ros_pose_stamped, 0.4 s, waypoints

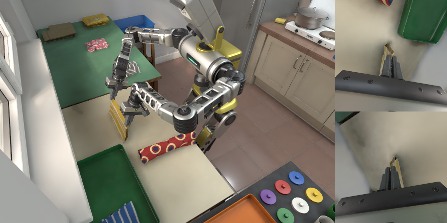R 491 -203 112, 43 1 -90, -90 -1 -43, 3. L 486 19 111, 42 1 -91, 91 2 42, 3. Base. Camera 645 728 919, -33 -61 -72, -88 47 0
right_pose: {position: {x: 0.4913, y: -0.2028, z: 0.1124}, orientation: {x: -0.694, y: 0.686, z: -0.152, w: 0.157}}
right_gripper: {position: 0.0027}
left_pose: {position: {x: 0.4865, y: 0.0187, z: 0.1113}, orientation: {x: 0.685, y: 0.697, z: 0.154, w: 0.148}}
left_gripper: {position: 0.0027}
base: {forward: 0.0000, left: 0.0000, turn_left: 0.000}

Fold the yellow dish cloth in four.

right_pose: {position: {x: 0.4538, y: -0.2040, z: 0.0922}, orientation: {x: -0.689, y: 0.680, z: -0.174, w: 0.180}}
right_gripper: {position: 0.0051}
left_pose: {position: {x: 0.4489, y: 0.0178, z: 0.0917}, orientation: {x: 0.679, y: 0.691, z: 0.179, w: 0.173}}
left_gripper: {position: 0.0054}
base: {forward: 0.0001, left: 0.0001, turn_left: 0.000}
